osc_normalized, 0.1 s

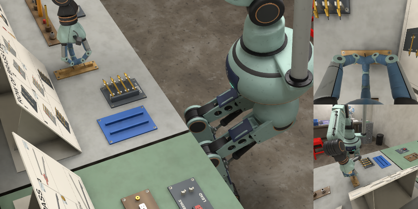R 598 8 835, -7 28 -96, 96 -24 -14, 0, tips 0 -6 132, 6 2 132, -5 3 132. Camera 615 1378 2005, -15 -69 -71, -98 18 4

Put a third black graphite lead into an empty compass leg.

[-0.115, 0.023, -0.003, -0.067, -0.032, 0.000, 0.85, 0.000, 0.000, 0.000, 0.000, 0.000, 0.000, 0.000, 0.000, 0.000]
